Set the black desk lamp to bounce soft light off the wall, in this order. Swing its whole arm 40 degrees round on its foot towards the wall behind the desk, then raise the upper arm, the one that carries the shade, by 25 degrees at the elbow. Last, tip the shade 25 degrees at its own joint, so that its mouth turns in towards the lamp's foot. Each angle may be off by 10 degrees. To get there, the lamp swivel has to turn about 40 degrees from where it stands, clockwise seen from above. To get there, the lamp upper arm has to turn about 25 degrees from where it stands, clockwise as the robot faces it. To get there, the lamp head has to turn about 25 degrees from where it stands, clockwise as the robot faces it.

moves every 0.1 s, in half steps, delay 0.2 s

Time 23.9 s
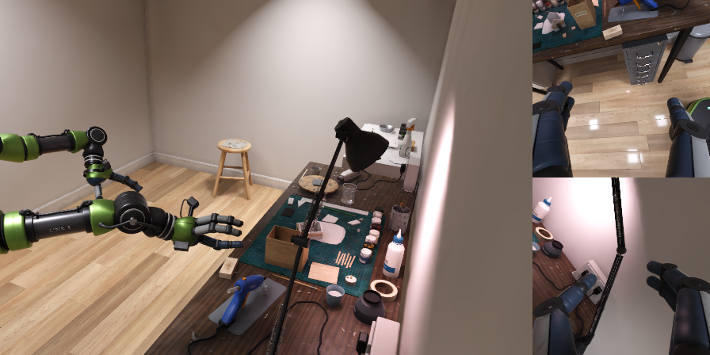C524 R489625442600501493497416446070t500456645i512543647m488543646e356603403 L386665553568571481451525416126t500575645i512426647m488426647e303604512

hold
hold
hold
hold
hold
R497500496
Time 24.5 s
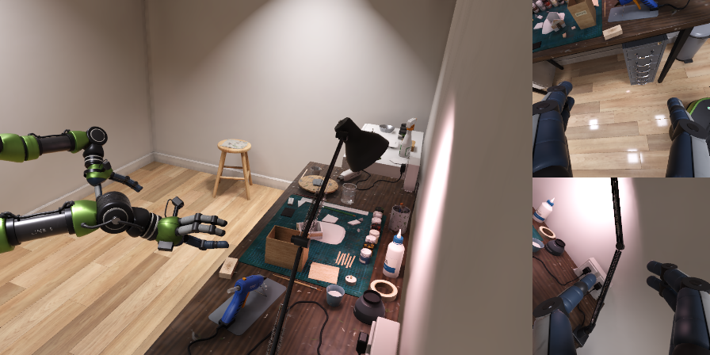C524 R483625441600501493497416446070t500456646i512543647m488543646e348605400 L386665553568571481451525416126t500575645i512426647m488426647e303604512

hold
R499500496
hold
hold
R498498498
hold
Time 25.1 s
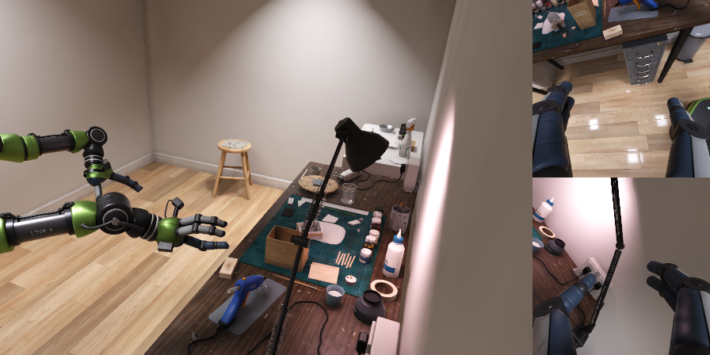C524 R483625441600501493497416446070t500456646i512543647m488543646e348605400 L386665553568571481451525416126t500575645i512426647m488426647e303604512

hold
hold
hold
hold
hold
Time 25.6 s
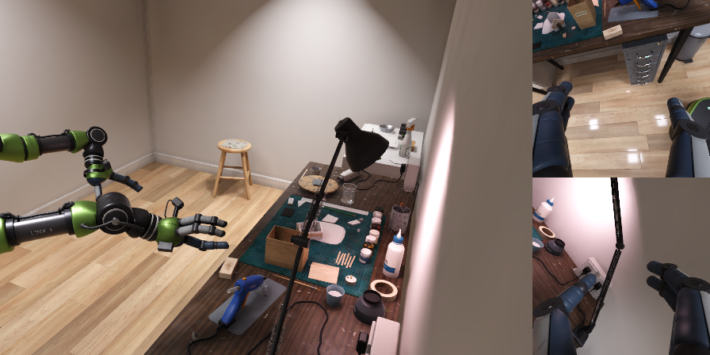C524 R483625441600500493497416446070t500456646i512543647m488543646e348605400 L386665553568571481451525416126t500575645i512426647m488426647e303604512

hold
hold
hold
hold
hold
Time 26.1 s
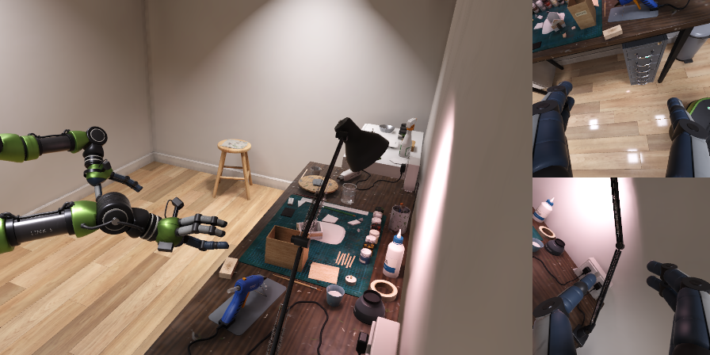C524 R483625441600500493497416446070t500456646i512543647m488543646e348605400 L386665553568571481451525416126t500575645i512426647m488426647e303604512

done
